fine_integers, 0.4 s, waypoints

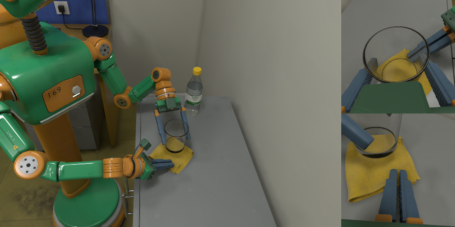R 456 135 19, 24 81 -54, 96 -27 1, 4. L 434 192 85, 69 -42 -59, -51 -86 1, 75. Camera 761 -264 738, -45 57 -69, 76 65 5
45582,13542,1876,-18671,-14183,-10308,402,43420,19156,8481,25084,-6846,12730,7538

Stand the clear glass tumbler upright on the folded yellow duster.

45602,13512,1847,-18668,-14165,-10292,720,42877,18143,7917,23848,-8830,12095,6538
